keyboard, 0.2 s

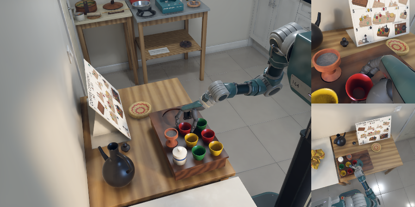R 80 875 908, -25 86 -44, -86 1 50, 47, tips 15 13 125, 24 76 126, 6 74 125, -10 43 56, -22 42 51. Base. Camera 1836, -4 63 78, 100 6 0

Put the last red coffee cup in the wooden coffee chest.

> r1 w1 thumb 0 -7 0 index 0 3 0 middle 0 5 1
